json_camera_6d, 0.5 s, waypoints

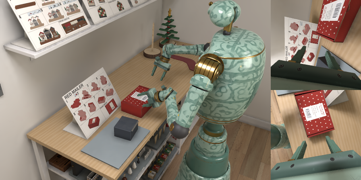R 154 -95 1934, -37 87 31, -79 -47 38, 66. L 41 64 1698, -74 17 65, 43 87 25, 66. Base. Camera 1143, 1 -84 -54
{"right": {"position": [0.154, -0.095, 1.934], "rotation": [-0.482, 0.109, -0.870, -0.795, -0.473, 0.381], "gripper": 0.066}, "left": {"position": [0.041, 0.064, 1.698], "rotation": [0.518, -0.464, 0.719, 0.426, 0.869, 0.253], "gripper": 0.066}, "base": [0.000, 0.000, 0.000]}

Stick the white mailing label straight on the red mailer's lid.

{"done": true}
